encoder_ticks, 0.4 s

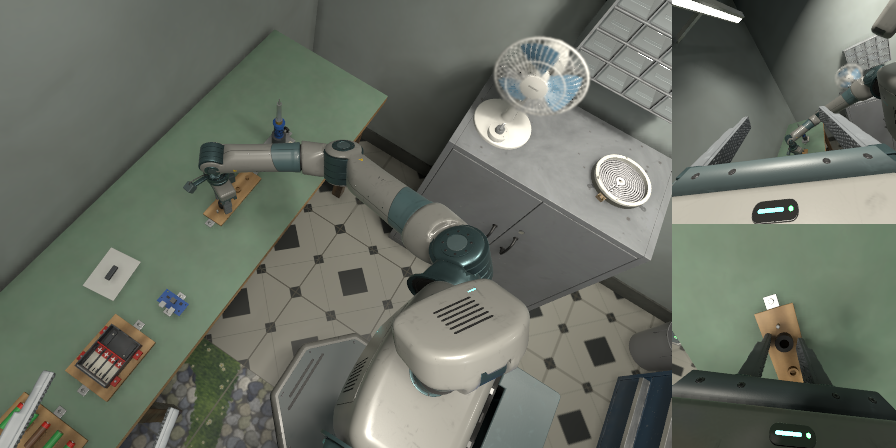R joints 58 27 -67 66 -118 84 -31, 705 -246 824, 0 0 -100, 90 -43 0, 47. L joints 49 66 14 126 -47 64 -21, 383 261 1530, 30 -95 -7, -91 -26 -32, 128. Torso joints 820. Base. Camera 218 177 2094, 11 -40 -91, -84 -53 13
2704,2359,1284,2795,700,3004,1700,47,2608,2795,2208,3485,1516,2779,1804,128,820,0,0,2048

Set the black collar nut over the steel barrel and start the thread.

2703,2362,1286,2797,702,3001,1698,21,2608,2795,2208,3485,1516,2780,1804,128,820,0,0,2048
